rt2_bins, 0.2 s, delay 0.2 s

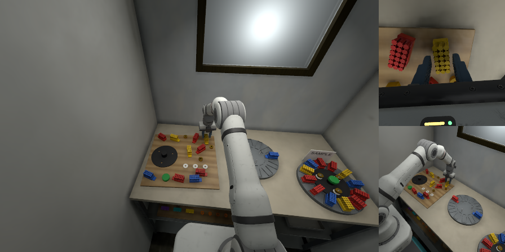R 734 112 55, -1 0 -100, 17 -99 0, 37. Base. Camera 7 159 807, 73 7 -67, 10 -99 0

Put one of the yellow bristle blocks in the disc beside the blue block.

0 128 128 126 128 128 128 212 128 128 128
